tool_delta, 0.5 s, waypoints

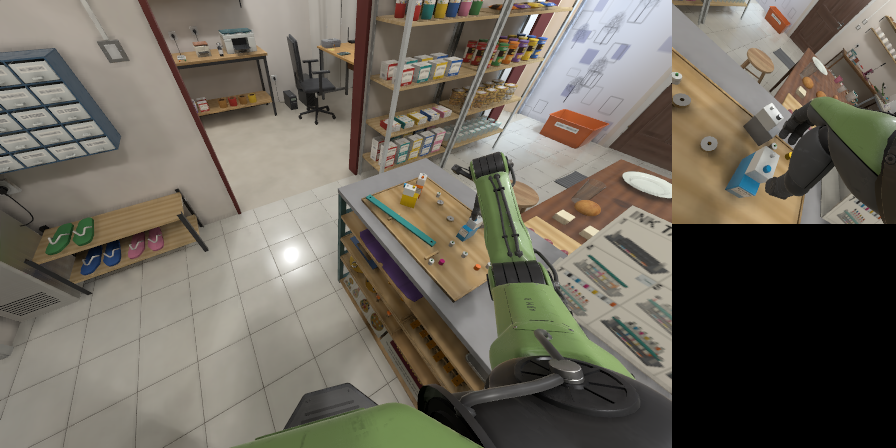R 473 517 508, 8 99 -12, 87 -1 50, 58, tips 15 11 124, 23 83 125, 6 83 125, -10 40 66. Base. Camera 643, 0 75 66, 100 0 0

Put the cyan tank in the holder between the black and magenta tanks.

R506500540501501500499t500500500i500499500m500500500r500500499 B500500500
